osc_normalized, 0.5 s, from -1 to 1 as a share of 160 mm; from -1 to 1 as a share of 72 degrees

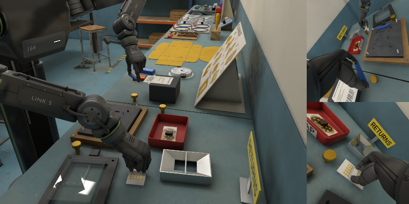R 658 -201 16, 0 0 -100, 93 36 0, 10, tips 13 23 104, 13 54 105, 6 37 58, -8 34 52, -18 33 47. L 435 129 117, 0 0 -100, -86 51 0, 43, tips 12 -1 104, 12 -76 105, 6 -38 53, -8 -36 47, -18 -35 43. Base. Camera 929 -600 473, -43 77 -47, 87 49 -1

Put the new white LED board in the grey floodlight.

[-0.160, 0.117, 0.408, 0.001, 0.000, -0.028, 1.00, 0.000, 0.000, 0.000, 0.000, 0.000, 0.000, 0.000, 0.000, -0.020, 0.001, 0.005, -0.022, -0.002, 0.007, -0.025, 0.000, 0.000, 0.000, 0.000, 0.000, 0.000, 0.30, 0.000, 0.000, 0.000, 0.000, 0.000, 0.000, 0.000, 0.000, 0.000, 0.000, 0.000, 0.000, 0.000, 0.000, 0.000, 0.000, 0.000, 0.000]
